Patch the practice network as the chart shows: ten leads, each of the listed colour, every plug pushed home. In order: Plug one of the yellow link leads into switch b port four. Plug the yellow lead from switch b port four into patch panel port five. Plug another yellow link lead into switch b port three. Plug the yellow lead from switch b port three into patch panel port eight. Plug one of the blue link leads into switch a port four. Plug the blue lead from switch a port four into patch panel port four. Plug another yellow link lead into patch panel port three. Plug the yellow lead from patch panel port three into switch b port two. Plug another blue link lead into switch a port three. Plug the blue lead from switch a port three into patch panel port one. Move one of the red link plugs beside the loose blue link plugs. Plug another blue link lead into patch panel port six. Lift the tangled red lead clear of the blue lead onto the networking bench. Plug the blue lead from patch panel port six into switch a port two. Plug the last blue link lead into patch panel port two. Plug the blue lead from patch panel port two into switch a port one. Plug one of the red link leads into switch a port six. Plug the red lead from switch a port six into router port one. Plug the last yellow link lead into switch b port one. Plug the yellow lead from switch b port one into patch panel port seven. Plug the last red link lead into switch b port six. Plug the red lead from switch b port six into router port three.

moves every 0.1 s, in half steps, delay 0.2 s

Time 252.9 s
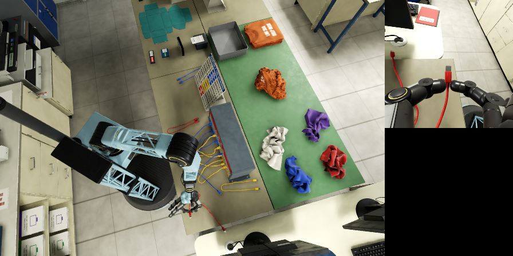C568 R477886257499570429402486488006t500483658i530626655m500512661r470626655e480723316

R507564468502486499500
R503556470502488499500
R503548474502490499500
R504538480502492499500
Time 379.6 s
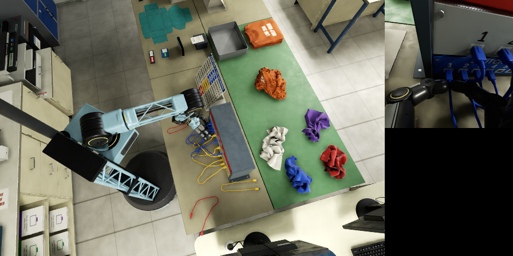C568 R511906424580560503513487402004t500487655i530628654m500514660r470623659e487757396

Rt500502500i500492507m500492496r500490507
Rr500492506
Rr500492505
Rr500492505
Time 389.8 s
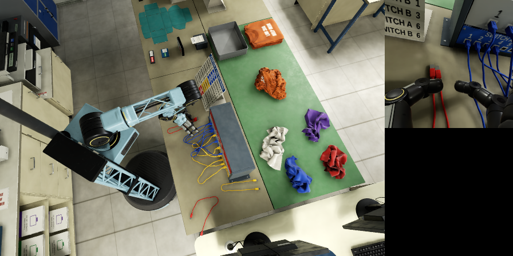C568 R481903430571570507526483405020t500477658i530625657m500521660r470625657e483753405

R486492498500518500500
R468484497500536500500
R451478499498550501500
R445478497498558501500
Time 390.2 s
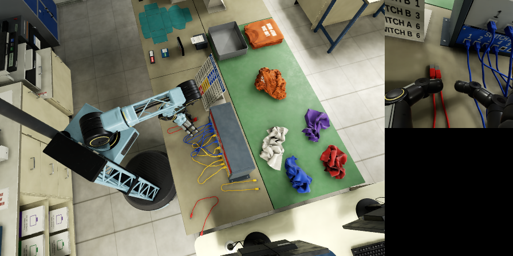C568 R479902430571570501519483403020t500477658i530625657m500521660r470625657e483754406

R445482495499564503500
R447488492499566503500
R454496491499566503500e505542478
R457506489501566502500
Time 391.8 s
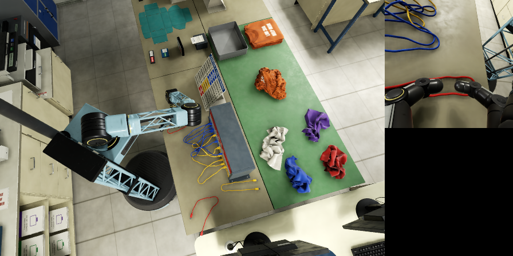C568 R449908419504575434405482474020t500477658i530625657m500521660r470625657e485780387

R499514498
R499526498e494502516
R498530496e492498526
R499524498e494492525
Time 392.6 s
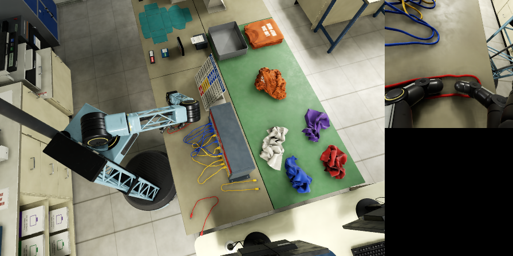C568 R448914419504575434405482474020t500477658i530625657m500521660r470625657e483780392

R504500509500498500500
R509500518500494500500
R513500527500488500500
R515500531500486500500
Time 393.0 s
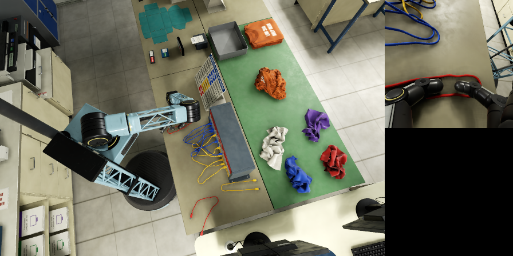C568 R449914420504576435405482473020t500477658i530625657m500521660r470625657e483780393

R516500534500484500500
R515500537502482499500
R513500538502482499500
R511500537500482500500
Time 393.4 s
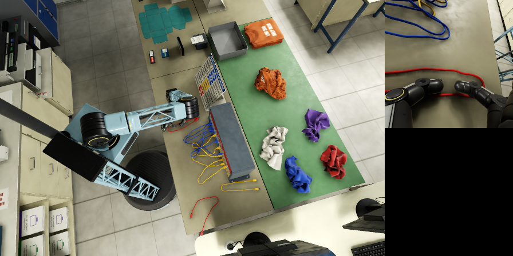C568 R452914426511576435409482464020t500477658i530625657m500521660r470625657e480779400

R510500535500484500500
R508500536500482500500
R508500536502482499500
R508500536500482500500e484504527
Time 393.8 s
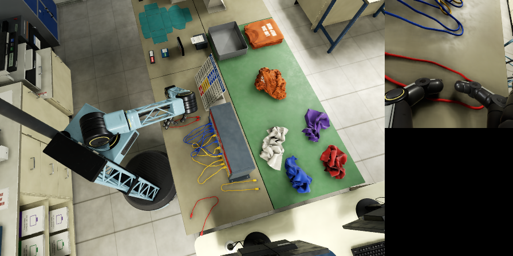C568 R454914433518576437413482454020t500477658i530625657m500521660r470625657e478778405

R509500533500484500500
R507502530500486500500
R507502525502488499500
R505500520502490499500
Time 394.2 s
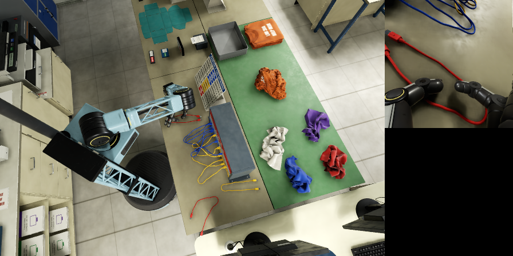C568 R456914440525576439419482444020t500478658i530625657m500521660r470625657e475778411

R502500513500492500500
R501500506
hold
hold
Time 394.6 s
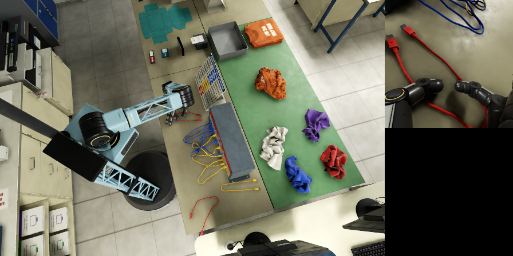C568 R457914445530576442424482438019t500478658i530625657m500521660r470625657e473777415

Rt500499500
R499498498
R500478496500498500500
R502458490499492498500
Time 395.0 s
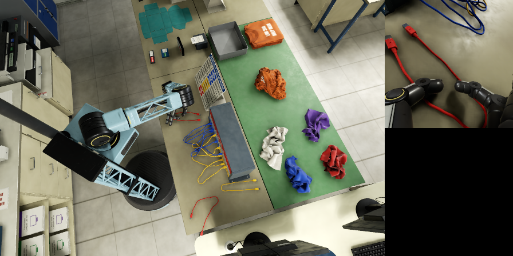C568 R457914445530576442424482438020t500478658i530625657m500521660r470625657e473777415

R507452488499480498500
R512460488499468498500
R517470490498462496500
R517478490498460496500e503464507
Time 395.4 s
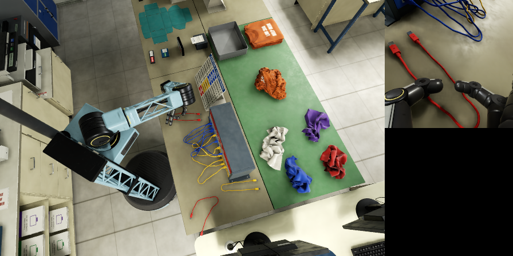C568 R458906443536575445430483431020t500477658i530625657m500521660r470625657e476768415

R519482489498460496500
R519484489498460496500
R522486490498460496500
R520488491501460497500
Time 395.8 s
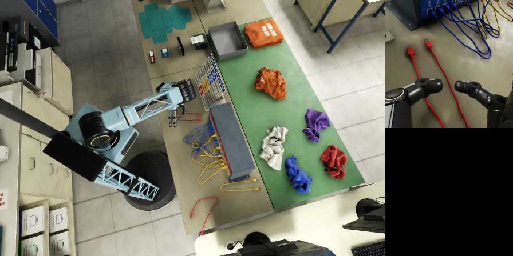C568 R462902441550574455449484415020t500477658i530625657m500521660r470625657e476763416

R523492487501460497500
R524496484501460497500
R526502485501460497500e506484493
R528506485501460497500
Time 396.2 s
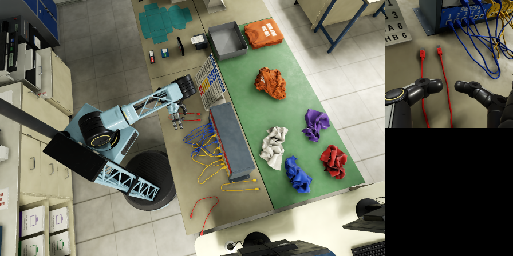C568 R467900439563573474478484404020t500477658i530625657m500521660r470625657e476755417

R529510482501460497500
R532510483501460497500
R530510484501460497500
R529508482501462497500
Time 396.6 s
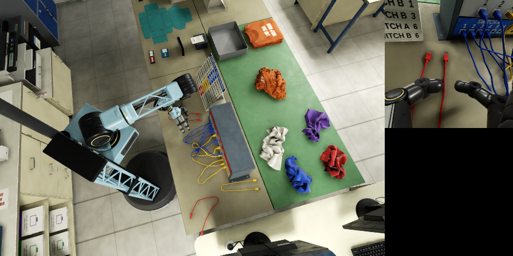C568 R473901436570571493506485401020t500477658i530625657m500521660r470625657e478752416

R525508484502466499500
R520506486502472499500
R512504492502484499500
hold
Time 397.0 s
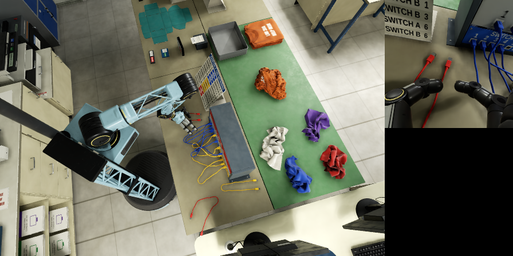C568 R478903434570571510529485405020t500477658i530625657m500521660r470625657e479750414

hold
R500498500500500500500
hold
R508500503500508500500
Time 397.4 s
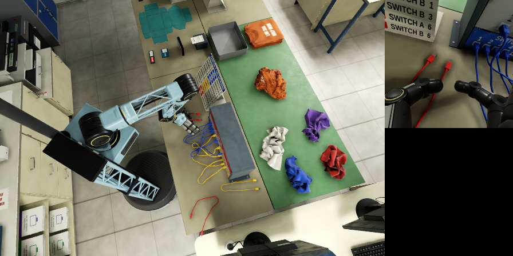C568 R480903433570570516536485408020t500477658i530625657m500521660r470625657e479750413

R515500508500518500500
R522500514500526500500
R524500513500530500500
R521500512500526500500
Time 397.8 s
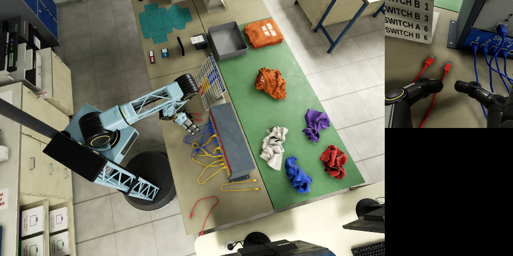C568 R483903434571570508526485404020t500477658i530625657m500521660r470625657e479750413

R515500508498520501500
R507500506
R504500503500504500500
hold
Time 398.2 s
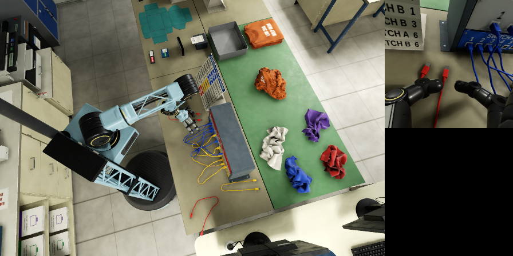C568 R486903436571570498512485402020t500477658i530625657m500521660r470625657e479750413

hold
R510512502500498491500
R519526502499498483500
R523538502500498480500
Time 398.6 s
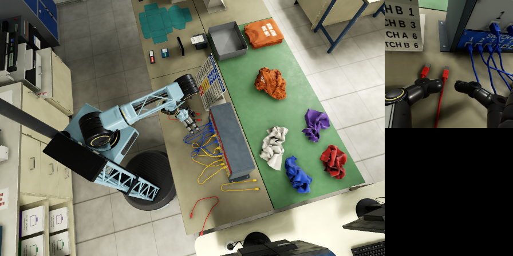C568 R487904436572569498511485402020t500477658i530625657m500521660r470625657e479751413

R521540503500498482500
R514538502
R509530500499500494500
R504516500
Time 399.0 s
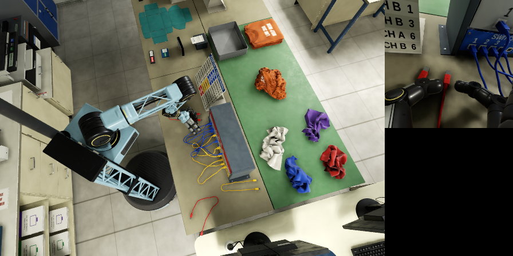C568 R491911437579561498511484402020t500477658i530625657m500521660r470625657e475763417

hold
hold
Rt500502500m500498500
Rt500505500m500495500
R500500500
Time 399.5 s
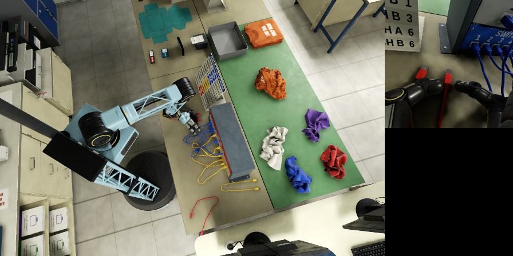C568 R492913437580560498510483402020t500477658i530625657m500521660r470625657e474765418

Rt500504500m500495500
Rt500503500m500495500
Rt500503500m500495500
Rt500504500m500495500
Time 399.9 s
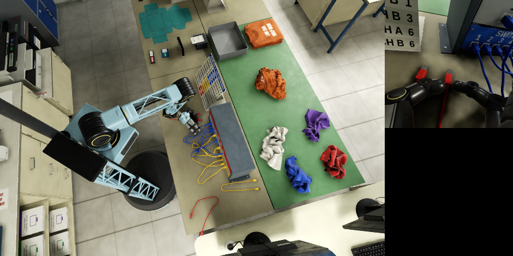C568 R492913437580560498510483402010t500481658i530625657m500515660r470625657e474765418

Rt500502499i500499501m500496498
Rt500509495i500494505m500485491r500495505
Rt500515491i500493506m500476484r500493506
Rt500517489i500492506m500473481r500493506
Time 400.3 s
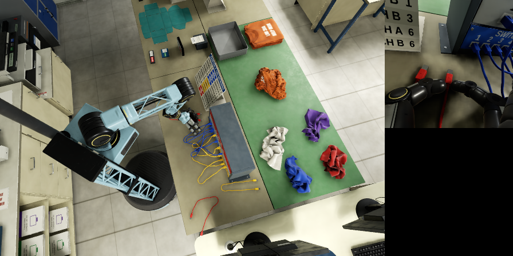C568 R492913437580560498510483402007t500483659i530625657m500513661r470625657e474765418

Ri500492506r500492506
Rt500517489i500492506m500473482r500492506
Ri500492505r500492506
Rt500518488i500492505r500492506
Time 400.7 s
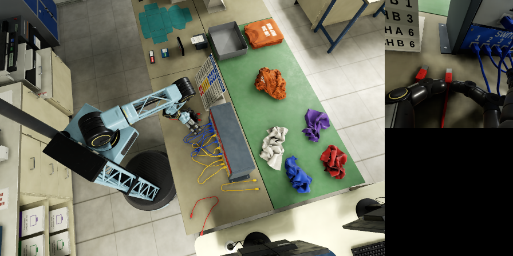C568 R492913437580560498510483402005t500483659i530615665m500512660r470618662e474765418

Ri500492505
Ri500492505r500492506
R498494501i500492505m500473481
R496484500i500492504
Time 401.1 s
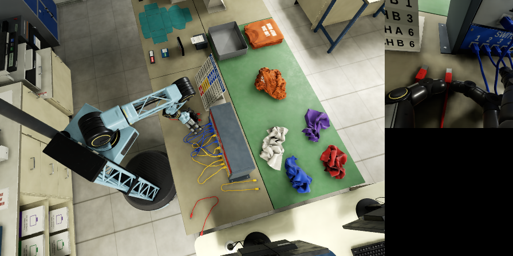C568 R492913437580560497510482402005t500483659i530605671m500512660r470616664e474765418

R489468501t500519487r500492505
R481458498
R477456498i500498501m500473482r500496503
R477462498t500521486r500494503
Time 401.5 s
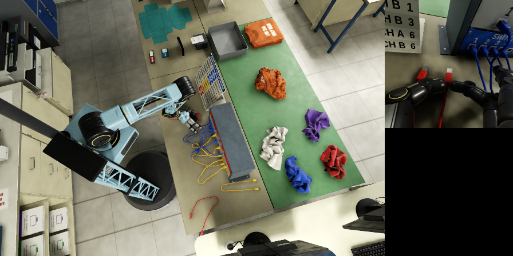C568 R491910437580560498510483402005t500482660i530597676m500511660r470609669e475762418

R486476498m500483492r500496502
R496490500r500501499
hold
Rt500519487m500481490
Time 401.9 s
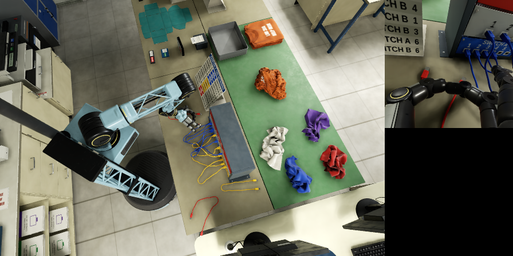C568 R486902436580560498510483402000t500484660i530595676m500503654r470599676e475756419

Rt500520486
Rm500481489
hold
R500500500500502500500t500517487i500497501m500483490r500503498
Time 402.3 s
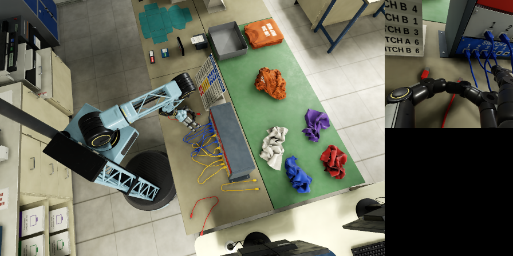C568 R486902436580560498510483402000t500485660i530595676m500503655r470602674e475756419

R499500498501510502500t500510492i500507497m500493496
R498500496500520504500t500499496i500517491m500509502r500514491
R498502496502528508500t500491499i500528482m500519505r500522484
R498502496502534510500t500491500m500519506
R499502494502536510500t500492500i500513490m500512503r500511491
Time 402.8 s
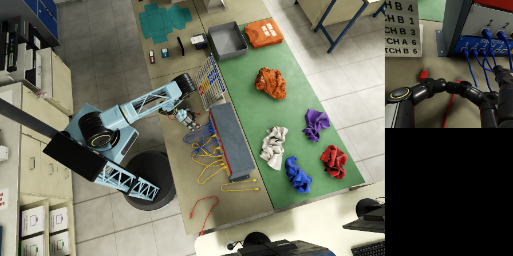C568 R486902436579561491501484401000t500484658i530606671m500506655r470607671e476756417

R499502494502536508500t500497499i500506494r500505495
R500502496502536508500i500503497r500503497
R500502496502534508500
R500500496503526507500
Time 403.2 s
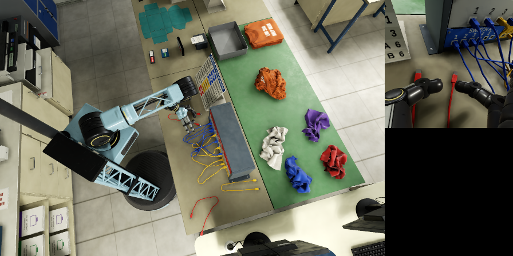C568 R486903434570566473478485404021t500476658i530623658m500521660r470623659e479757413

R498500496503518505500t500501500m500499500
R499500498502510504500
hold
hold
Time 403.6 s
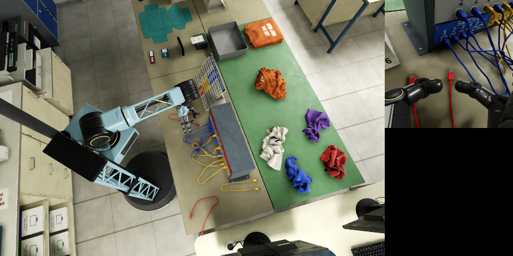C568 R485903433562570463462485409021t500477657i530624657m500521660r470624657e480757410

R501502497
R507516486500494500500
R512532474500490500500
R513542472500488500500
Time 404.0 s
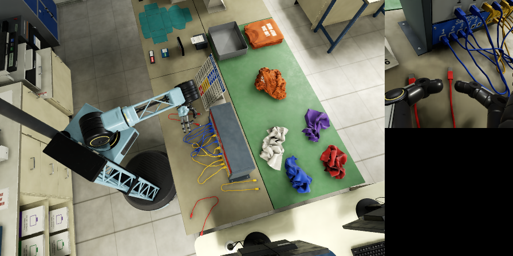C568 R485903433561570463462485409020t500477657i530624657m500521659r470624657e480757409

R511542477500490500500
R507534488e498532492
R504526494
R501516497
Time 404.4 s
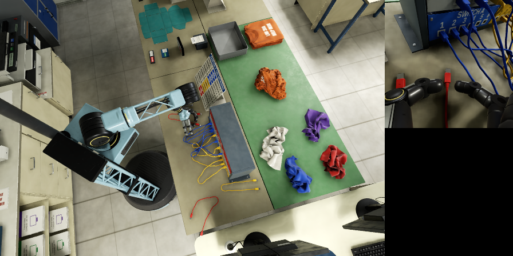C568 R488912428564570467469485406020t500477657i530624657m500521659r470624657e480763408

hold
Rt500499501
Rt500499502
Rt500500502m500499501
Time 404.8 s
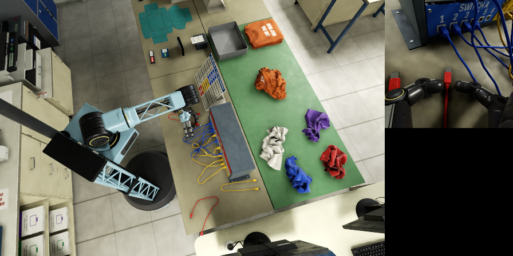C568 R489914428564570468469486406019t500478657i530624657m500521659r470625657e480765407

R500502500t500504501m500496500
hold
Rt500504501m500495500
Rt500503501m500495501
Rt500503501
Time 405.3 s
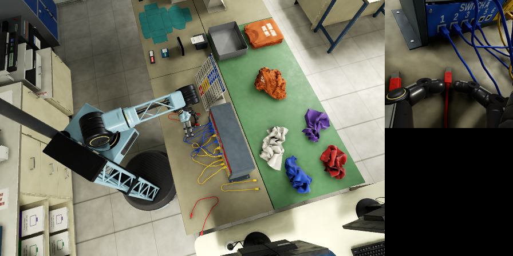C568 R489914428564570468469485406012t500481657i530624657m500517660r470625657e480765407

Rt500503500m500495500
Rt500501499i500500501m500495497r500499501
R499498498t500502498i500497503m500494496r500496503
R496484500i500495504m500494497r500495505
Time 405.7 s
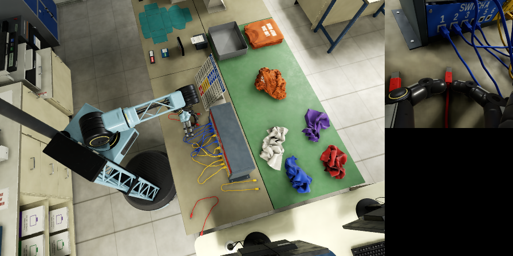C568 R489914428564570468469485406007t500483658i530624657m500514661r470625657e480765407

R490464502t500504498i500494505m500494497r500494505
R479446508i500493506m500493497r500493505
R473444508t500505498i500493505m500492496r500494505
R481462507i500492506r500492506
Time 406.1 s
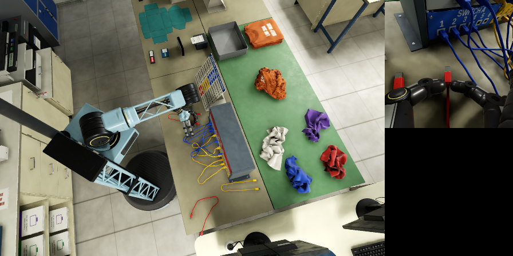C568 R487909428564570468469485406007t500482658i530619661m500512660r470619661e481762407

R492486502t500506497m500491495r500492505
R500498500t500507497i500495503m500490495r500496502
Rt500507496i500495503m500489494r500496502
Ri500508494r500507495
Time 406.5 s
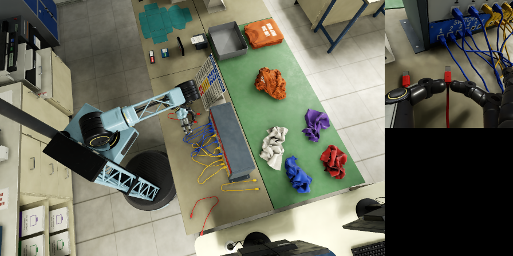C568 R484903429564570468469485406006t500482658i530611667m500512660r470610668e481756408

Ri500515489r500513490
Ri500514489
Ri500510492r500509493
hold
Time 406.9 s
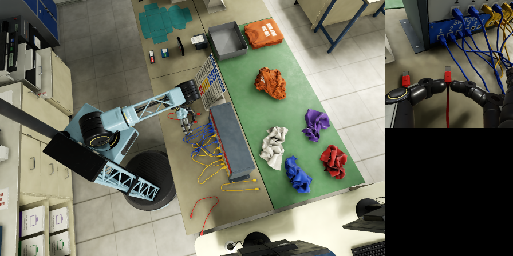C568 R484903429564570468469485406006t500483658i530619661m500512660r470617662e481756408

Rr500503498
Rr500503498
hold
hold
hold
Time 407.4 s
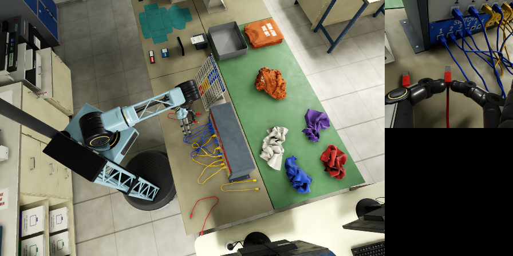C568 R484903429564570468469485406006t500483658i530626655m500512660r470626656e481756408

R469494506500498500500
R438490514500496500500
R408486521503494501500e480512534
R396484518503494501500e478514537
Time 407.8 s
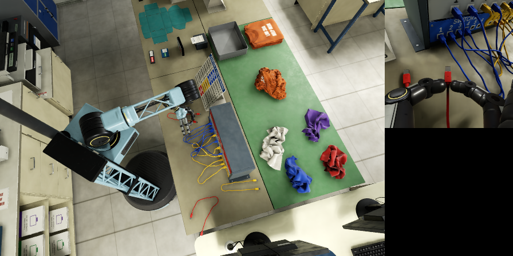C568 R480902430564570468470485406006t500483658i530626655m500512660r470626656e481756409

R392476500e479512534
R398470480e484504527
R414464450500502500500e495498509
R432460426502502499500e508494489
